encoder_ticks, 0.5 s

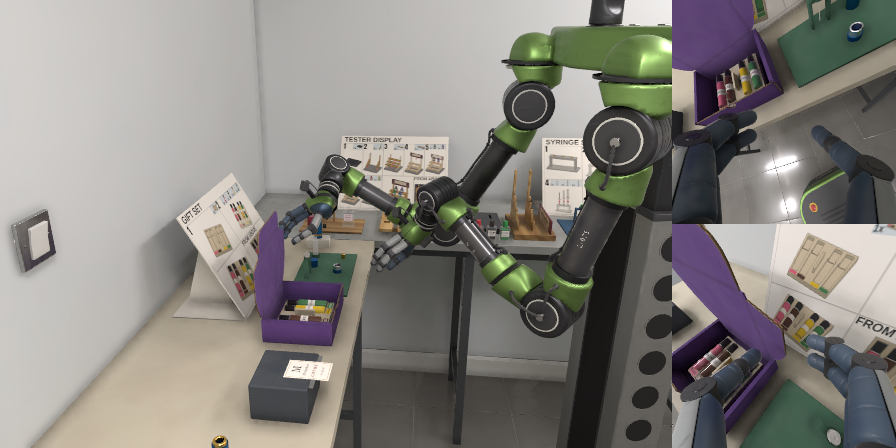R joints 18 23 96 68 -104 50, 683 -226 1017, 72 39 -57, 48 -88 0, 50, tips 0 -34 146, 12 33 147, -12 33 147. L joints -48 9 120 13 -97 89, 446 -135 963, 66 -6 -75, -54 -74 -41, 60, tips 0 39 145, 12 -37 146, -12 -38 146. Torso joints 600. Base. Camera 653 1132 1531, -6 -94 -34, -100 7 -2
2253,2310,3144,2821,862,2618,50,0,-34,146,12,33,147,-12,33,147,1497,2146,3411,2201,939,3060,60,0,39,145,12,-37,146,-12,-38,146,600,0,0,2048

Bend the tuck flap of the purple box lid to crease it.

2253,2309,3144,2821,863,2618,50,0,-33,146,12,32,147,-12,33,147,1626,2222,3409,2221,850,2707,60,0,39,145,12,-38,146,-12,-38,146,600,0,0,2048
